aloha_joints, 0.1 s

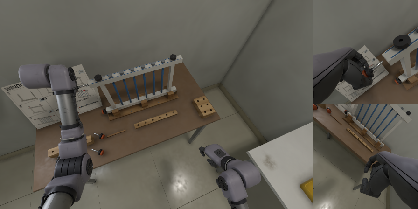R joints -28 13 134 19 -68 -12, 316 -268 118, 0 0 -100, 94 35 0, 7, tips 16 31 108, 22 62 110, 5 44 74, -11 40 66, -27 38 59. L joints 44 6 84 -3 -92 9, 659 336 334, 0 2 -100, -97 -23 0, 26, tips 15 -25 124, 22 -68 124, 5 -63 125, -12 -43 56, -28 -40 51. Torso joints 477. Base. Head -6 60. Camera 226 -7 854, 50 -6 -87, -11 -99 0
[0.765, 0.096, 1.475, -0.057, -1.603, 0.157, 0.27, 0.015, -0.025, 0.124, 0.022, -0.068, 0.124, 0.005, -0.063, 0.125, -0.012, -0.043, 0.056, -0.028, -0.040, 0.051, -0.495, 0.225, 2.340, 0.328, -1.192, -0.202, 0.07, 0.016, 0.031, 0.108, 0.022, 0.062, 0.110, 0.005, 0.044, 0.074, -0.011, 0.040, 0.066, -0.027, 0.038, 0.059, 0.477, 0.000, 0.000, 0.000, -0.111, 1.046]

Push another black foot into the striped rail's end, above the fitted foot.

[0.762, 0.107, 1.483, -0.012, -1.602, 0.150, 0.11, 0.017, -0.043, 0.119, 0.022, -0.061, 0.123, 0.005, -0.052, 0.120, -0.012, -0.042, 0.056, -0.027, -0.039, 0.051, -0.495, 0.225, 2.340, 0.328, -1.192, -0.202, 0.07, 0.016, 0.031, 0.108, 0.022, 0.061, 0.110, 0.005, 0.044, 0.074, -0.011, 0.040, 0.066, -0.027, 0.038, 0.059, 0.477, 0.000, 0.000, 0.000, -0.111, 1.046]
